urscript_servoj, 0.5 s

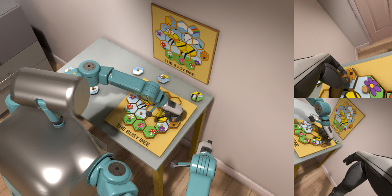R joints 76 119 -54 135 103 -51 7, 379 -403 192, 0 0 -100, 97 26 0, 96, tips 15 -12 123, 21 106 124, 4 106 125. L joints 96 -5 -92 70 67 -51 24, 545 -175 42, 0 0 -100, -53 85 0, 2, tips 16 -34 125, 16 -57 126, 7 -45 63. Torso joints 168. Base. Camera -13 -525 1104, 44 40 -80, 62 -78 -5
servoj([1.3320, 2.0814, -0.9386, 2.3612, 1.7982, -0.8816, 0.1170]) # right
rq_move(0) # right
set_thumb([0.015, -0.012, 0.123]) # right
set_index([0.021, 0.106, 0.124]) # right
set_middle([0.004, 0.106, 0.125]) # right
servoj([1.6681, -0.0925, -1.6112, 1.2231, 1.1758, -0.8823, 0.4137]) # left
rq_move(251) # left
set_thumb([0.016, -0.034, 0.125]) # left
set_index([0.016, -0.057, 0.126]) # left
set_middle([0.007, -0.045, 0.063]) # left
set_torso([0.168])
set_base([0.000, 0.000, 0.0000])

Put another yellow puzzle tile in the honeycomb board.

servoj([1.6679, -0.0923, -1.6113, 1.2235, 1.1752, -0.8820, 0.4146]) # left
rq_move(224) # left
set_thumb([0.015, -0.027, 0.125]) # left
set_index([0.015, -0.065, 0.126]) # left
set_middle([0.007, -0.044, 0.066]) # left
